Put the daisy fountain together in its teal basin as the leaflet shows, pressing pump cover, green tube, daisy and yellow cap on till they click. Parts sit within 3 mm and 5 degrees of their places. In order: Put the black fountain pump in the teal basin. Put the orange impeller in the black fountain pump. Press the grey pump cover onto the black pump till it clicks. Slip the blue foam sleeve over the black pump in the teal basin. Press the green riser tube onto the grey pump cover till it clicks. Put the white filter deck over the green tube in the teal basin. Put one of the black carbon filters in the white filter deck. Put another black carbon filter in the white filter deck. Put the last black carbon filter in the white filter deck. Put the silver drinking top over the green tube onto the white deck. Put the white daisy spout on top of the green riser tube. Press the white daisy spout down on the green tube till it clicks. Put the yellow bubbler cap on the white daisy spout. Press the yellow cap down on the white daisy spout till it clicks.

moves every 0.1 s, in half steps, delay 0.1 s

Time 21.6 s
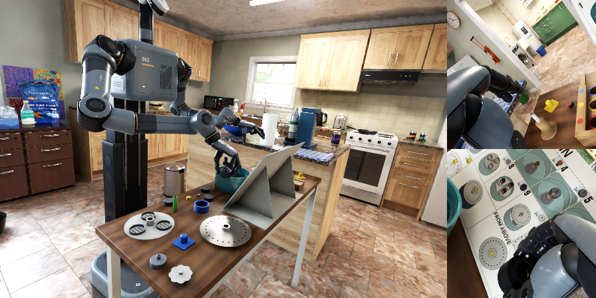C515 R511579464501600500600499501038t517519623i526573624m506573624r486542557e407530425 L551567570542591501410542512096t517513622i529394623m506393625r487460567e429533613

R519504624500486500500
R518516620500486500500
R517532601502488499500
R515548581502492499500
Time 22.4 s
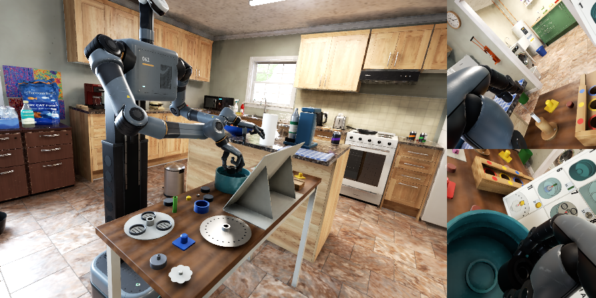C515 R519596504499600500599501515038t517519623i526573624m506573624r486542557e423536450 L551567570542591501410542512096t517513622i529394623m506393625r487460567e429533613

R510552526
R504534515
R501516504
R498504501
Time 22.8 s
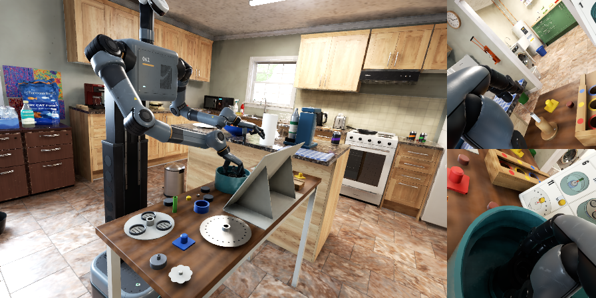C515 R521606510500600500599501515038t517519623i526573624m506573624r486542557e424537457 L551567570542591501410542512096t517513622i529394623m506393625r487460567e429533613

hold
hold
hold
R501502496
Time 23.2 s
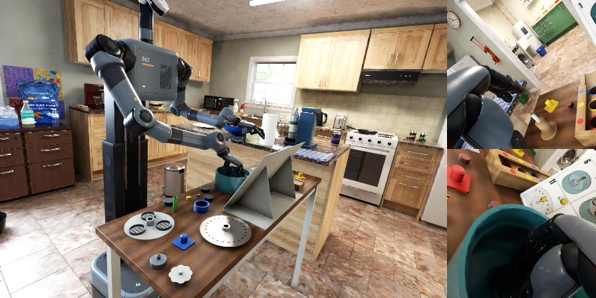C515 R521606510500600500599500515038t517519623i526573624m506573624r486542557e424537457 L551567570542591501410542512096t517513622i529394623m506393625r487460567e429533613

R500504494
R500504492
R500504494502500499500
R501506496
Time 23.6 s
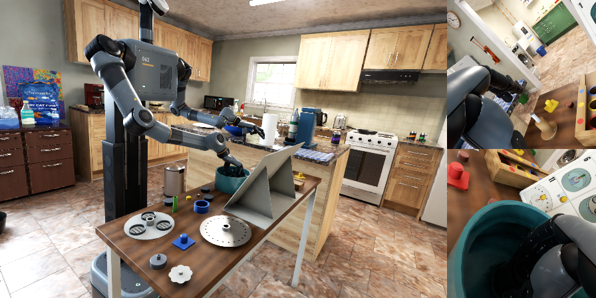C515 R521607508500600500599500515038t517519623i526573624m506573624r486542557e424537456 L551567570542591501410542512096t517513622i529394623m506393625r487460567e429533613

R500508500
R500508500
R500508500
R500508500
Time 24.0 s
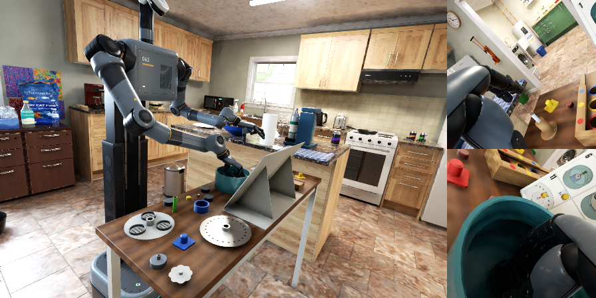C515 R521609508500600501599500515038t517519623i526573624m506573624r486542557e424537457 L551567570542591501410542512096t517513622i529394623m506393625r487460567e429533613

R500508500
R500508500
R498506501
R498504501
